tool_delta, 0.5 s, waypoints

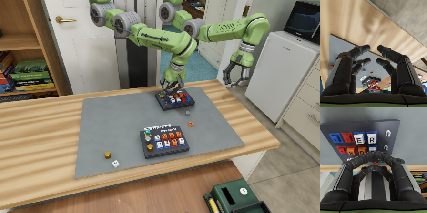R 65 476 717, -12 95 28, -95 -2 -32, 0, tips 18 -8 147, 18 8 147, -18 6 145, -18 -4 145. L 355 435 735, -17 97 -17, 70 0 -72, 14, tips 18 15 147, 18 -15 147, -18 -15 147, -18 15 147. Base. Camera 546, 3 63 78, 100 -4 0

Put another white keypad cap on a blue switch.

R500503516500500500500t501522487i500469480m500472483r500528482 L500500500500500500501t500501500i500500500m500500500r500500501 B500500500
